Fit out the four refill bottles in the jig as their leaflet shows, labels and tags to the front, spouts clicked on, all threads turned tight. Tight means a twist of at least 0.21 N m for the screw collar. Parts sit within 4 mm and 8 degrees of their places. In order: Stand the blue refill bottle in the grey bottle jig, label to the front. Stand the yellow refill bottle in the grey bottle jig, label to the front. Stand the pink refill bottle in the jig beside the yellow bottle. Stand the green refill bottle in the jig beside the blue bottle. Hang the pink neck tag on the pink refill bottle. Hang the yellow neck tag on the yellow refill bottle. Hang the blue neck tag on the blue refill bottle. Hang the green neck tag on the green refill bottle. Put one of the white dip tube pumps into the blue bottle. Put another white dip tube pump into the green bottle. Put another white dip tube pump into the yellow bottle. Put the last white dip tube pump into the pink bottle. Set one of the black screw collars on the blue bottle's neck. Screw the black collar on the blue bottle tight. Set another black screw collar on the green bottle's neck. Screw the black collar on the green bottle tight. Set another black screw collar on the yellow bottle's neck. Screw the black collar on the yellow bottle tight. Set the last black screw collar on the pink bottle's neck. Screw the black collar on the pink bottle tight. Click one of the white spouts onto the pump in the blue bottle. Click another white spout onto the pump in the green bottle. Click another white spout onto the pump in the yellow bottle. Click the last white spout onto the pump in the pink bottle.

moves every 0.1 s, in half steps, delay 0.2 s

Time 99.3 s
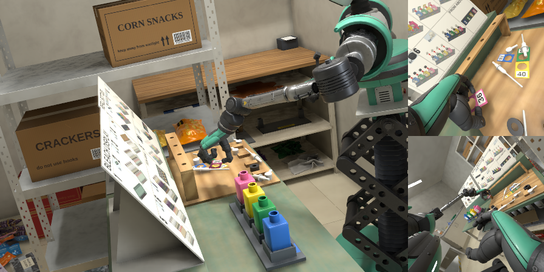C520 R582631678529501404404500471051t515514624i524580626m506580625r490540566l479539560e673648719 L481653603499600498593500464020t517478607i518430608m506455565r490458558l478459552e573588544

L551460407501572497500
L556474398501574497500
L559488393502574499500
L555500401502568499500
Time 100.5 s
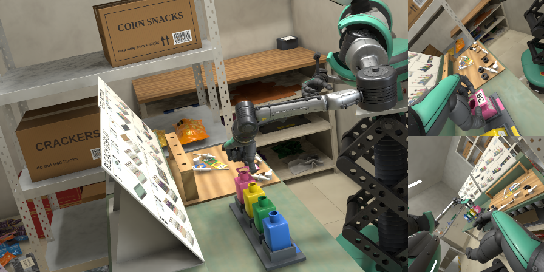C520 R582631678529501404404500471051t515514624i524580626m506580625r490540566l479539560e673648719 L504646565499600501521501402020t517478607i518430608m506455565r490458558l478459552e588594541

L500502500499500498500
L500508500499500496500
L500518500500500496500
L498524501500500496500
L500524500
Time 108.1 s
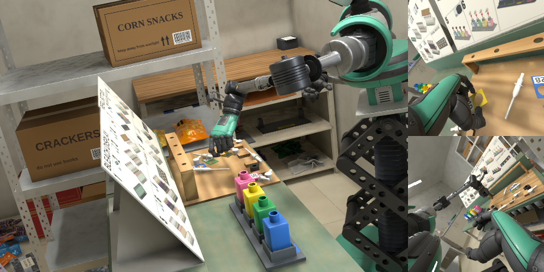C520 R582631678529501404404500471051t515514624i524580626m506580625r490540566l479539560e673648719 L486653618500600499560501580020t517478607i517430608m506455565r490458557l478459552e540584569

L531456376498458501500
L529470372498458501500
L530482370499458498500
L531492367499458498500
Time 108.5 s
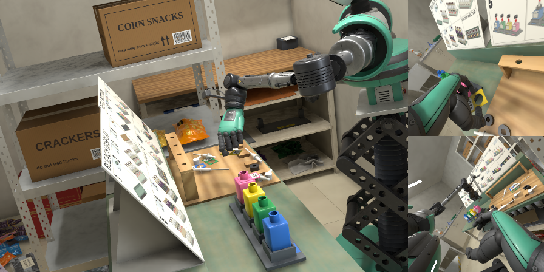C520 R582631678529501404404500471051t515514624i524580626m506580625r490540566l479539560e673648719 L493643590500600499530501595020t517478607i517430608m506455565r490458557l478459552e558583552

L531496367498458501500
L532500369498458501500
L532502373497460499500
L528506390497464499500e546514486
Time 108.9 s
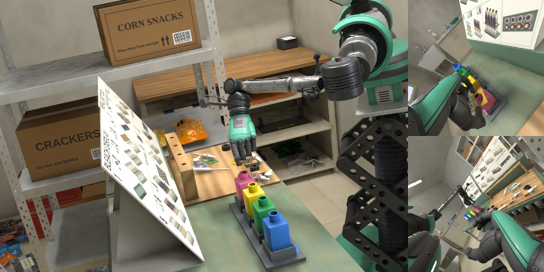C520 R582631678529501404404500471051t515514624i524580626m506580625r490540566l479539560e673648719 L499642567500600499505501600020t517478607i517430608m506455565r490458557l478459552e569585546

L521512412498472501500e533512491
L515514440498482501500e522512496
L509512468498490501500
L504510488
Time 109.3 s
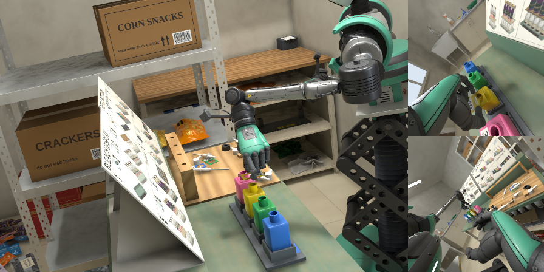C520 R582631678529501404404500471051t515514624i524580626m506580625r490540566l479539560e673648719 L505644545500600499481501598020t517478607i517430608m506455565r490458557l478459552e580588542

L501506497500498500500
hold
hold
L500498500t498497498
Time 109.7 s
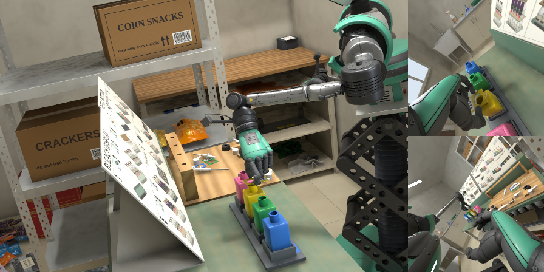C520 R582631678529501404404500471051t515514624i524580626m506580625r490540566l479539560e673648719 L506645543500600499479501598020t517478607i517430608m506455565r490458557l478459552e580589542

hold
L500500500502502499500
L500504500504502499500
L501510497504502499500
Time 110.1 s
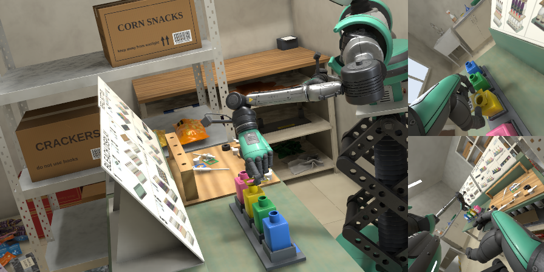C520 R582631678529501404404500471051t515514624i524580626m506580625r490540566l479539560e673648719 L506645543501600499479501598020t516478607i517430608m506455565r490458557l478459552e580589542

L501516497504502499500
L502520499
L500522500
L500520500
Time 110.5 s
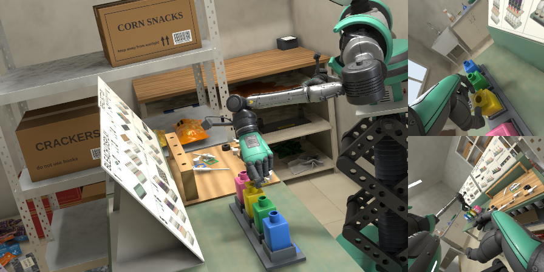C520 R582631678529501404404500471051t515514624i524580626m506580625r490540566l479539560e673648719 L506648543502600502480499598020t516478607i517430608m506455565r490458557l478459552e581589542

L500514500
hold
L501502502
hold
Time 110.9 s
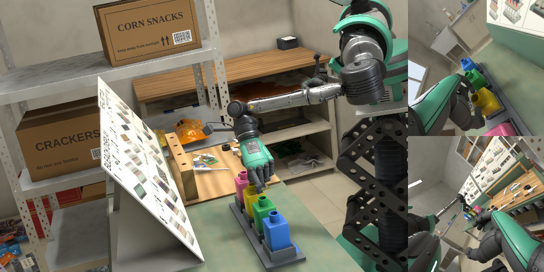C520 R582631678529501404404500471051t515514624i524580626m506580625r490540566l479539560e673648719 L506651543502600502480499598020t516478607i517430608m506455565r490458557l478459552e580589542

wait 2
L500500500t500499499i500503499
Lt499500500i500501500
Lt500501500i500499500
Lt500502500i500498500
Lt500503500i500497500
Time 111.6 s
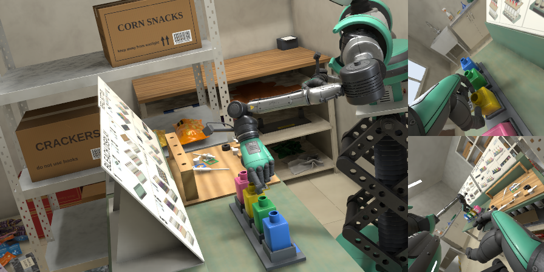C520 R582631678529501404404500471051t515514624i524580626m506580625r490540566l479539560e673648719 L506652543501600502480499598020t516478607i517430608m506455565r490458557l478459552e580589542

Lt499506501i499493500m500501504r500500502l500501502
L500492500t500504500m500500506
L499484503500504500500m500500506r500501506l500502505
L497470514500514500500m500500505
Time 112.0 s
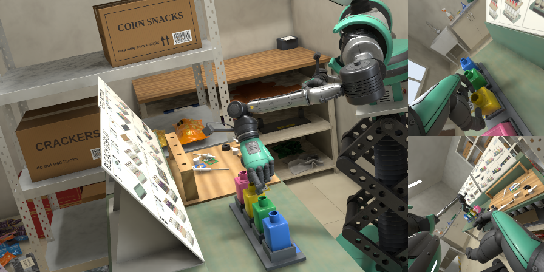C520 R582631678529501404404500471051t515514624i524580626m506580625r490540566l479539560e673648719 L506652543502600502480499598025t516481607i517426608m506456565r490458558l478459552e580589542

L494458528500526500500m500501504r500500504l500500503
L488454550500542500500r500500502l501500502
L483460571498556501500r500500502
L479478594498566501500
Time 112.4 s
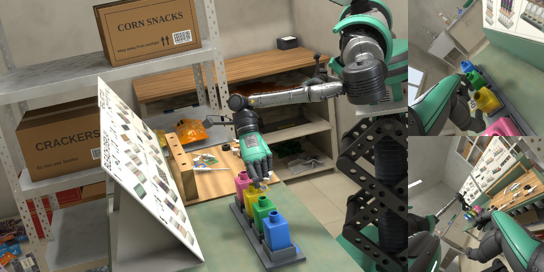C520 R582631678529501404404500471051t515514624i524580626m506580625r490540566l479539560e673648719 L505646546502600502489498599029t516484607i516422608m506456573r490459563l478461557e581589542

L477496604500568500500r500501501l500500501
L478508601500564500500r500501501
L479514588501556502500
L485512564501542502500
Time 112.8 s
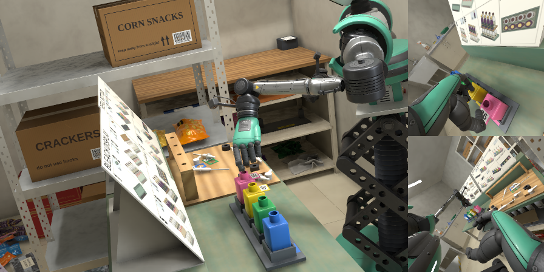C520 R582631679529501404404500471051t515514624i524580626m506580625r490540566l479539560e673648719 L500642565502600500537499593029t516484607i516422608m506457574r490460565l479461559e580587542

L490508540500526500500
L497504520500512500500
hold
L500500500
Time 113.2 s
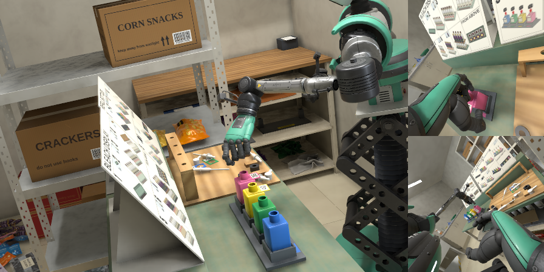C520 R582631678529501404404500471051t515514624i524580626m506580625r490540566l479539560e673648719 L497644576502600499559500581029t516484607i516422608m506457574r490460566l479461559e577587543

hold
hold
Lt504499502i500497501m500500501
Lt527485504i500482506m499501515r500500505l500500501
Lt547465497i502460504m497472545r498491535l500501513
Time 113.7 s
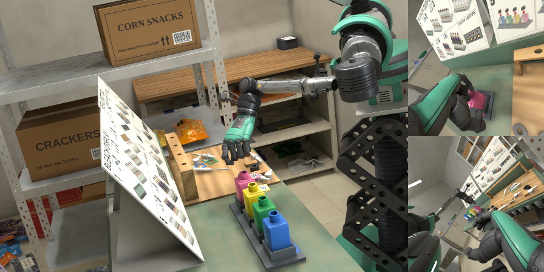C520 R582631678529501404404500471051t515514624i524580626m506580625r490540566l479539560e673648719 L497644577501600499560500580029t516484607i516422608m506457574r490460566l479461559e577587543

Lt548446483i505445491m497419544r494448554l493479540
Lt526437469i508459488m499398515r492404531l481435537
Lt498444467i509475485m501422487r495411501l479422514
Lr497443477l487439487
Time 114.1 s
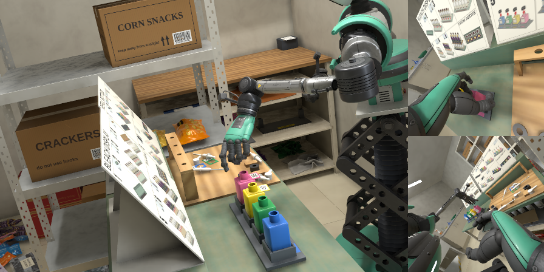C520 R582631678529501404404500471051t515514624i524580626m506580625r490540566l479539560e673648719 L497644577501600499560500580032t562454606i517382613m504430620r488451603l479461576e577587543

Lt494487490i504497497m500493494r499481485l497479489
Lt495501504i502507507m500519511r500504503l501494495
Lt491511514i502518516m500575514r503554521l503521513
Lt481517519i502524518m501603477r507597497l512563507
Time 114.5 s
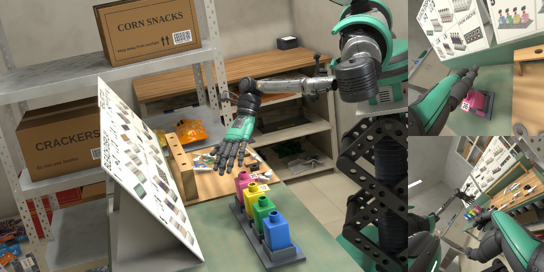C520 R582631678529501404404500471051t515514624i524580626m506580625r490540566l479539560e673648719 L497644577501600499560500580029t563399574i527358599m504354608r482357600l459383590e577587543

Lt474516513m501580443r507591455l517579475
Lt480512507i501511506r506550441l514555452
Lt488507504i500509504
Lt496502500m500499493l503501485
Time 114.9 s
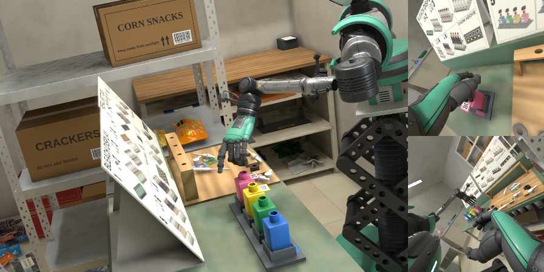C520 R582631678529501404404500471051t515514624i524580626m506580625r490540566l479539560e673648719 L497644577501600499560500580000t544415593i529381617m505457592r489453600l470445597e577587543

Lt499502500i500505502m500500497r500499494l501499495
L498502507500506500500i500502501
L495506521500514500500
L494514543500530500500
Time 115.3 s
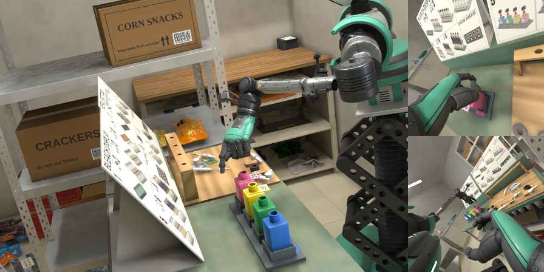C520 R582631678529501404404500471051t515514624i524580626m506580625r490540566l479539560e673648719 L497644577501600499560500580000t532420594i529389621m505460565r490463561l478463557e577587543

L489522569500548500500
L483530593500566500500
L480536611500580500500
L479542622501588502500
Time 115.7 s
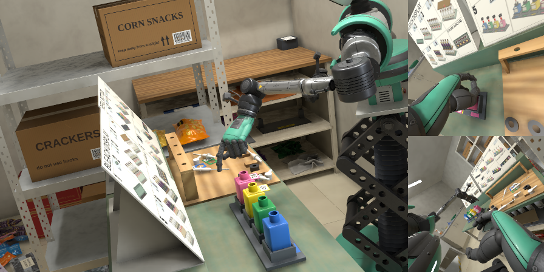C520 R582631678529501404404500471051t515514624i524580626m506580625r490540566l479539560e673648719 L496647585501600498574500567000t533422594i529390621m505460564r490462558l478462554e575587543

L479542627503592501500
L479544627502592499500
L478544623502590499500e435496537
L476544613503582501500
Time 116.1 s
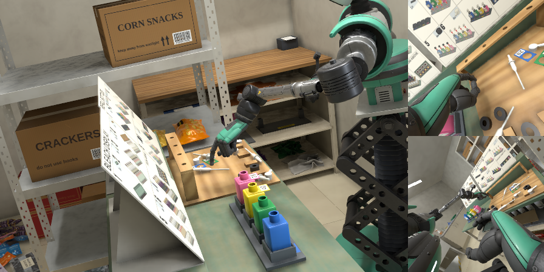C520 R582631678529501404404500471051t515514624i524580626m506580625r490540566l479539560e673648719 L491655608500600497599500515000t533422594i529390621m505460564r490462558l478462554e566587547

L473538595503568501500
L478536569503550501500
L480526542503532501500
L487516520503516501500
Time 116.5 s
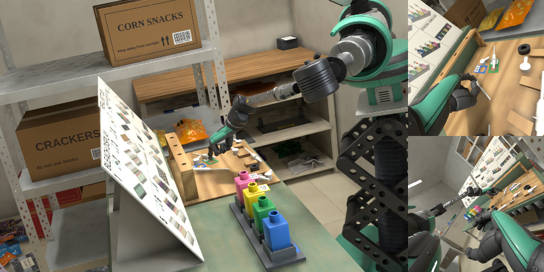C520 R582631679529501404404500471051t515514624i524580626m506580625r490540566l479539560e673648719 L485663631500600497591498459000t533422594i529390621m505460564r490462558l478462554e553586556

L492506507
hold
hold
L500500500
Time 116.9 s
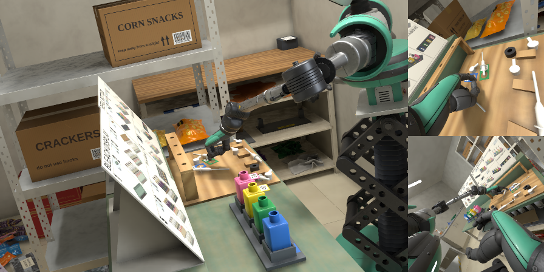C520 R582631678529501404404500471051t515514624i524580626m506580625r490540566l479539560e673648719 L482667637500600498584499446000t533422594i529390621m505460564r490462558l478462554e548587560

hold
L492506501
L483512500
L478520500
L478524500501500502500
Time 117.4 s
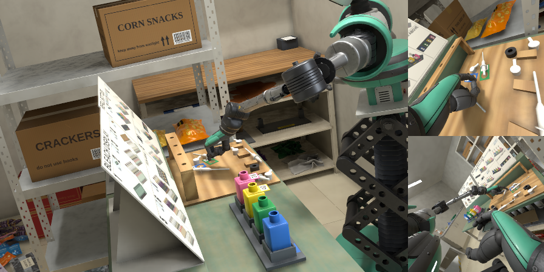C520 R582631678529501404404500471051t515514624i524580626m506580625r490540566l479539560e673648719 L481668637500600498584499446000t533422594i529390621m505460564r490462558l478462554e547587561

L487522501
L496514501
L506506500
L516502498
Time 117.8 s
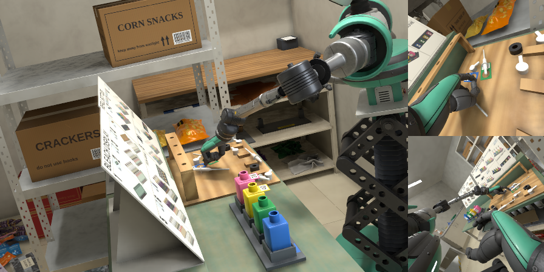C520 R582631678529501404404500471051t515514624i524580626m506580625r490540566l479539560e673648719 L478672637499600499584500446000t533422594i529390621m505460564r490462558l478462554e545588563

L528502495
L539500495
L547500494
L550500495i500502501e522496479
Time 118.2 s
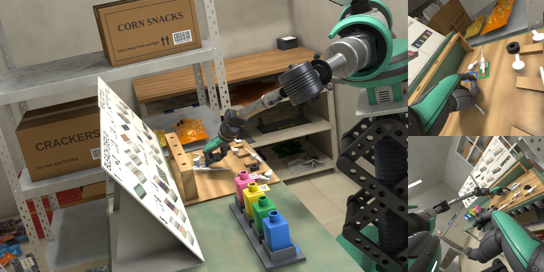C520 R582631679529501404404500471051t515514624i524580626m506580625r490540566l479539560e673648719 L481673637499600499584501446000t533422594i529389621m505460564r490462558l478462554e547589562

L549500494e521496481
L550500495i500503501
L550502495
L550500495
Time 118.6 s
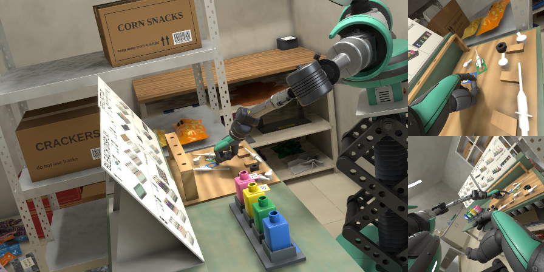C520 R582631678529501404404500471051t515514624i524580626m506580625r490540566l479539560e673648719 L491673636498600499584501446000t533422594i529389621m505460564r490462558l478462554e552588556

L547500494
L543500496
L533502496
L523500497i500501501
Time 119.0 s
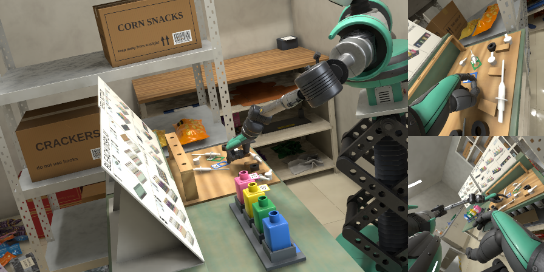C520 R582631678529501404404500471051t515514624i524580626m506580625r490540566l479539560e673648719 L500673635498600499584501446000t533422594i529391621m505460564r490462558l478462554e556589553

L513486499
L504472500
L500464500
L502466499i500499499
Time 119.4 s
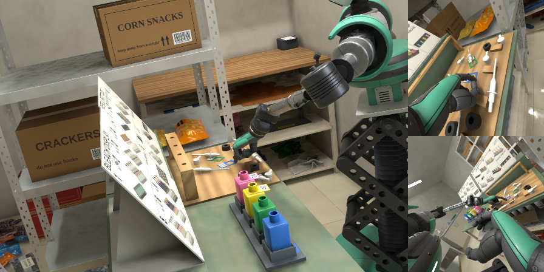C520 R582631678529501404404500471051t515514624i524580626m506580625r490540566l479539560e673648719 L505672635498600499584501446000t533422594i529391622m505460564r490462558l478462554e559589551

L501476502
L500490500
hold
hold
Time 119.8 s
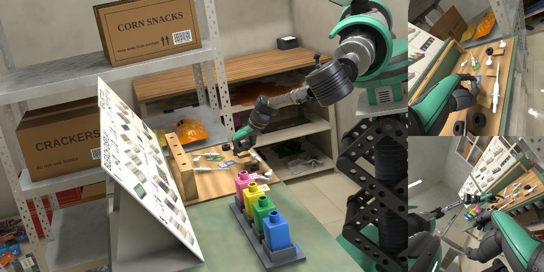C520 R582631678529501404404500471051t515514624i524580626m506580625r490540566l479539560e673648719 L505666634498600499584501446000t533422594i529391622m505460564r490462558l478462554e562588550

Lt500502502i499500500
Lt499515515i496501501m500499502r500500501
Lt493547531i491502502m501499505r500500502l500500501
Lt489574528i491503502m501497508r500499505l500500502
Lt487567515i492504502m501498507l500499504
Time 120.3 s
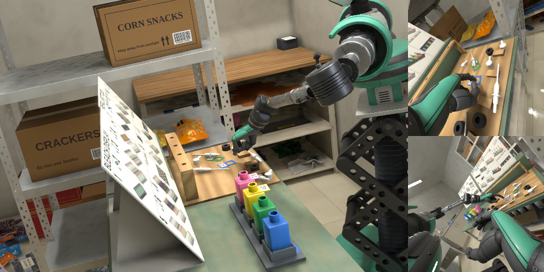C520 R582631678529501404404500471051t515514624i524580626m506580625r490540566l479539560e673648719 L506666634499600499584500446000t533425598i527390621m505460564r490462559l478462554e562588550

Lt488548499i495503501m500498505l501499503
Lt492524495m500499503r500498504l501499503
hold
Li499500500r500499501
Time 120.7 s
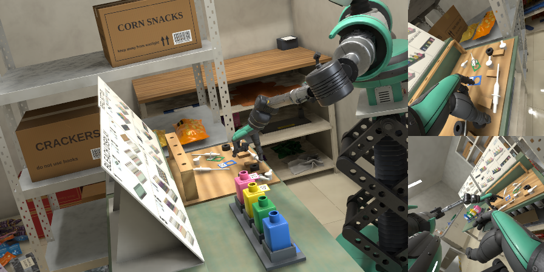C520 R582631678529501404404500471051t515514624i524580626m506580625r490540566l479539560e673648719 L506666634499600499584500446060t519500626i517394624m506457572r490461563l478462558e562588550

Lr500500501
Lt500501500
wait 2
L498498501t500498501i500501500
L493496505499506498500t500488502i500506502
L485494510497514499500t500484501i500511501
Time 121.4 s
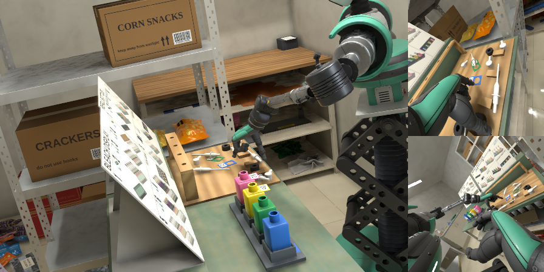C520 R582631678529501404404500471051t515514624i524580626m506580625r490540566l479539560e673648719 L506666634499600499584500446072t515512623i515395624m506457574r490460567l479461559e562588550

L469492519500524500500t500486499i500515499
L456490524500534500500t500490494i500512496
L443496531500544500500t500490487i500510489
L439504535500550500500t501490484i501511484e444486544
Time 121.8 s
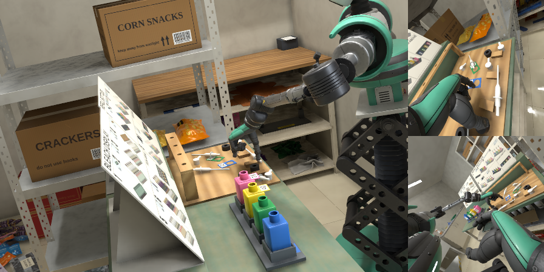C520 R582631678529501404404500471051t515514624i524580626m506580625r490540566l479539560e673648719 L501664637499600498577499436048t515496624i515410625m506457574r490460567l479461559e557587552

L442514534500550500500t501493495i500503497r500500499
L449518529501542502500t499496499i500505496m500500497r500500497l500500498
L465520520501532502500t499499497i500501496m500500501r500499500l500500501
L477514513501520502500t499499497i500502497m500499500r500499500l500499500
